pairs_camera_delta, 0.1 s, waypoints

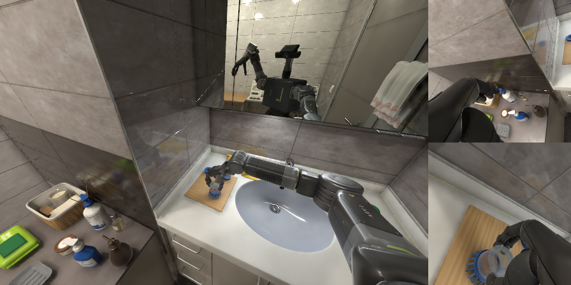R 3 215 703, 0 86 52, -78 -33 54, 39, tips 13 19 124, 24 73 125, 6 73 125, -10 40 58, -21 40 52. L -322 64 156, 0 85 52, 32 49 -81, 96, tips 15 12 123, 21 -106 124, 4 -106 125, -13 -107 122, -28 -104 102. Base. Head -18 31. Camera 616, 0 -86 -52

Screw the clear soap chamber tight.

R: position x=+1 y=+10 z=+4 rotation rx=-0.4 ry=+13.6 rz=+7.8 grip=-14 thumb thumb_x=+5 thumb_y=+30 thumb_z=-8 index index_x=-2 index_y=-15 index_z=-3 middle middle_x=+0 middle_y=-14 middle_z=-4 ring ring_x=+0 ring_y=+1 ring_z=-1 little little_x=+0 little_y=+0 little_z=+0 | L: position x=+0 y=+0 z=+1 rotation rx=-0.1 ry=-0.1 rz=+0.1 | base forward=+0 left=+0 turn_left=+0.1 | head pan=+0.1 tilt=+0.0
